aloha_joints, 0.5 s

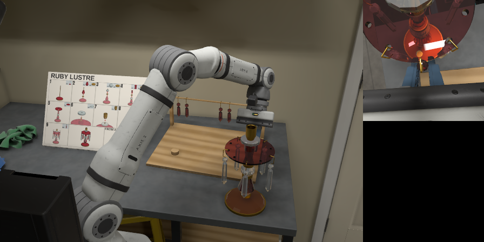R joints 38 36 79 -15 91 -28, 451 -367 978, -50 5 -86, 12 99 -1, 15. Torso joints 426. Camera -516 -348 1607, 85 18 -49, 20 -98 -2
[0.664, 0.624, 1.380, -0.261, 1.584, -0.488, 0.14, 0.426]

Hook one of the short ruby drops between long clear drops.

[0.668, 0.615, 1.411, -0.267, 1.559, -0.496, 0.00, 0.426]
